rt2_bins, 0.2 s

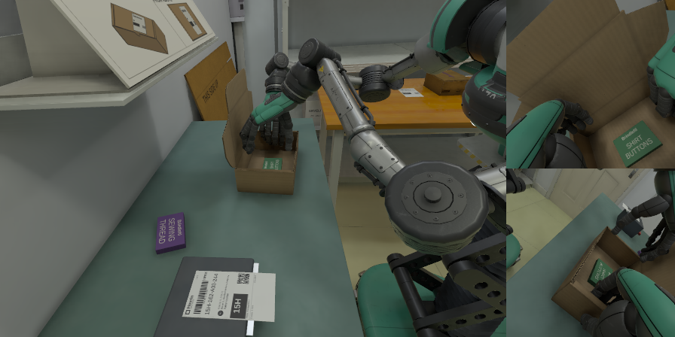R 506 -231 834, 3 3 -100, 4 100 3, 3, tips 16 40 122, 20 59 125, 4 59 124, -13 58 121, -27 58 109. L 528 -78 899, 0 -1 -100, -100 9 0, 73, tips 15 -3 125, 21 -91 126, 4 -91 126, -13 -91 122, -27 -92 108. Base. Camera 496 498 1201, 11 -84 -54, -99 -9 -7

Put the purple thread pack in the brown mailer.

0 128 128 128 128 128 128 255 128 128 128 128 128 128 128 128 128 128 128 128 127 128 128 128 161 129 129 129 131 53 128 128 128 128 128 128 128 128 128 128 128 128 128 128 128 128 128 128
